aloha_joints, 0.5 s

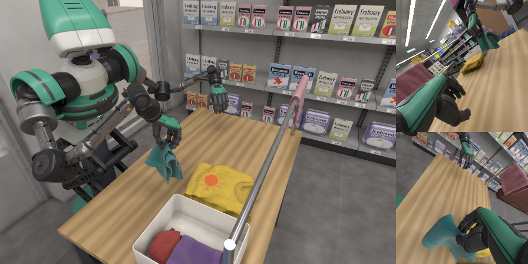R joints 72 29 -35 99 74 -102 -19, 524 -101 194, -5 -16 -99, 34 93 -16, 7, tips 14 37 123, 21 58 125, 4 60 126, -12 54 122, -28 56 109. L joints 25 41 17 96 92 -84 -53, 527 335 117, 24 -34 -91, -52 74 -42, 33, tips 15 -23 125, 21 -71 125, 4 -71 125, -13 -72 122, -28 -73 110. Torso joints 171. Base. Camera 931 -619 666, -39 74 -55, 89 46 -2
[0.436, 0.712, 0.301, 1.680, 1.599, -1.467, -0.930, 0.34, 0.015, -0.023, 0.125, 0.021, -0.071, 0.125, 0.004, -0.071, 0.125, -0.013, -0.072, 0.122, -0.028, -0.073, 0.110, 1.262, 0.512, -0.617, 1.725, 1.289, -1.787, -0.323, 0.07, 0.014, 0.037, 0.123, 0.021, 0.058, 0.125, 0.004, 0.060, 0.126, -0.012, 0.054, 0.122, -0.028, 0.056, 0.109, 0.171, 0.000, 0.000, 0.000]

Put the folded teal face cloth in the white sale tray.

[0.435, 0.713, 0.301, 1.681, 1.599, -1.467, -0.929, 0.34, 0.015, -0.023, 0.125, 0.021, -0.071, 0.126, 0.004, -0.071, 0.125, -0.013, -0.072, 0.122, -0.028, -0.073, 0.110, 1.290, 0.580, -0.550, 1.704, 1.219, -1.776, -0.138, 0.00, 0.016, 0.046, 0.121, 0.021, 0.053, 0.124, 0.004, 0.057, 0.124, -0.012, 0.054, 0.122, -0.028, 0.056, 0.109, 0.171, 0.000, 0.000, 0.000]
